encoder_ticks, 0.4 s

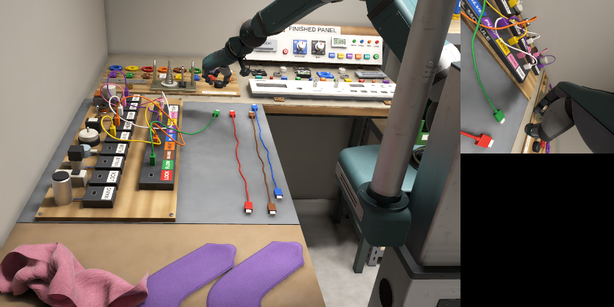R joints -40 42 86 6 -44, 604 444 113, 48 -14 -87, 28 96 0, 14, tips 15 27 124, 15 67 125, 6 44 75. Torso joints 626. Base. Camera -709 524 608, 87 -9 -49, -7 -100 6
1590,2522,3027,2116,1548,14,15,27,124,15,67,125,6,44,75,626,0,0,2048

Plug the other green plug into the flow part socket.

1592,2579,3028,2059,1547,14,14,27,124,15,68,125,6,43,74,626,0,0,2048
